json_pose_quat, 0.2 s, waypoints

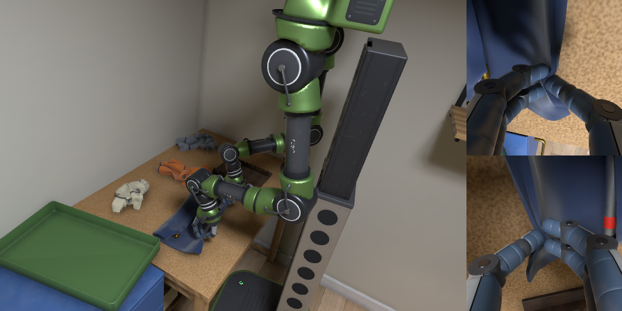R 273 -46 61, 18 -2 -98, 97 -14 18, 0, tips 0 -9 146, 12 7 147, -12 7 147. L 282 182 61, 17 -2 -98, -98 13 -18, 0, tips 0 9 145, 12 -4 147, -12 -5 147. Base. Camera -36 956 939, 25 -81 -52, -92 -37 13
{"right": {"position": [0.273, -0.046, 0.061], "rotation": [0.067, 0.751, 0.654, 0.059], "gripper": 0.000, "thumb": [0.000, -0.009, 0.146], "index": [0.012, 0.007, 0.147], "middle": [-0.012, 0.007, 0.147]}, "left": {"position": [0.282, 0.182, 0.061], "rotation": [0.058, -0.655, 0.750, -0.067], "gripper": 0.000, "thumb": [0.000, 0.009, 0.145], "index": [0.012, -0.004, 0.147], "middle": [-0.012, -0.005, 0.147]}, "base": [0.000, 0.000, 0.000]}

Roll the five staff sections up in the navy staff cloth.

{"right": {"position": [0.283, -0.048, 0.075], "rotation": [0.084, 0.750, 0.652, 0.072], "thumb": [0.000, 0.017, 0.132], "index": [0.012, -0.013, 0.137], "middle": [-0.012, -0.014, 0.137]}, "left": {"position": [0.292, 0.180, 0.076], "rotation": [0.071, -0.654, 0.749, -0.084], "thumb": [0.000, -0.013, 0.132], "index": [0.012, 0.016, 0.136], "middle": [-0.012, 0.013, 0.137]}}
